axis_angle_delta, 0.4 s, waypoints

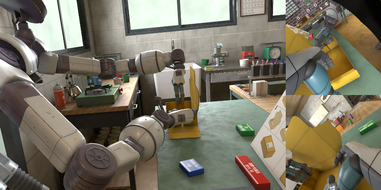R 784 33 882, 24 93 -26, 96 -26 -5, 18, tips 29 29 133, 29 82 134, 9 54 91. L 839 231 909, 2 5 -100, 24 97 5, 91, tips 22 -1 153, 30 -112 155, 6 -113 154. Base. Camera 388 -1119 1280, 17 96 -23, 98 -20 -9

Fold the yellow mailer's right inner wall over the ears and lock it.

right position: 0.5 -0.4 -2.0; rotation: 0.59 0.81 -0.02 2.4; gripper: 2.1; thumb: -0.5 -0.1 0.1; index: -0.3 0.5 0.1; middle: 0.0 0.0 0.0
left position: 0.2 -0.2 -2.2; rotation: 0.82 0.57 -0.01 0.3; gripper: 7.2; thumb: 0.0 -1.0 0.0; index: 0.0 0.9 0.0; middle: 0.0 1.0 0.0
base: 0.0 0.1 0.0
